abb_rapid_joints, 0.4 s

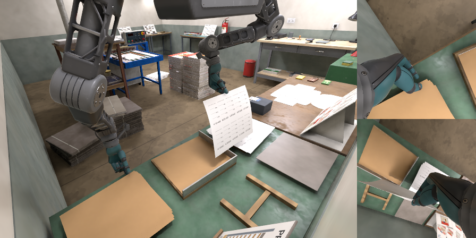R joints 1 56 -69 138 41 -92 82, 28 -159 1137, -87 4 -48, 48 -13 -87, 0, tips 15 39 126, 16 53 126, 7 44 67, -10 42 59. L joints -5 32 -38 69 36 -66 25, 164 311 856, -82 -3 -57, -56 -10 82, 7, tips 15 -31 124, 16 -62 126, 6 -44 74, -10 -40 66. Torso joints 723. Base. Camera -438 484 1465, 67 -53 -51, -64 -77 -4
T_ROB_R: MoveAbsJ [0.8,56.3,-69.2,137.6,41.1,-92.2,81.8], vmax, fine, tool0;
T_ROB_R: g_MoveTo 0.0;
T_ROB_R: Set_thumb [15.0,39.4,126.1];
T_ROB_R: Set_index [16.3,53.2,126.1];
T_ROB_R: Set_middle [6.6,43.8,66.7];
T_ROB_R: Set_ring [-10.1,41.8,58.9];
T_ROB_L: MoveAbsJ [-5.3,32.2,-38.1,69.0,35.5,-65.6,25.3], vmax, fine, tool0;
T_ROB_L: g_MoveTo 6.7;
T_ROB_L: Set_thumb [14.8,-31.3,124.4];
T_ROB_L: Set_index [15.5,-62.2,125.6];
T_ROB_L: Set_middle [6.5,-43.8,74.0];
T_ROB_L: Set_ring [-9.9,-40.3,66.2];
Set_torso [722.8];
Set_base [0.0,0.0,0.0];

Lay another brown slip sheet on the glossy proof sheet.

T_ROB_R: MoveAbsJ [4.0,36.0,-74.3,130.1,35.7,-102.3,89.3], vmax, fine, tool0;
T_ROB_R: Set_thumb [16.0,52.0,122.2];
T_ROB_R: Set_index [17.8,43.3,123.2];
T_ROB_R: Set_middle [6.6,43.8,66.6];
T_ROB_R: Set_ring [-10.0,41.5,59.5];
T_ROB_L: MoveAbsJ [-5.2,32.1,-38.1,68.8,35.5,-65.5,25.2], vmax, fine, tool0;
T_ROB_L: g_MoveTo 6.9;
T_ROB_L: Set_thumb [15.0,-31.2,124.3];
T_ROB_L: Set_index [15.4,-62.6,125.6];
T_ROB_L: Set_middle [6.4,-43.7,73.7];
T_ROB_L: Set_ring [-9.9,-40.3,66.3];
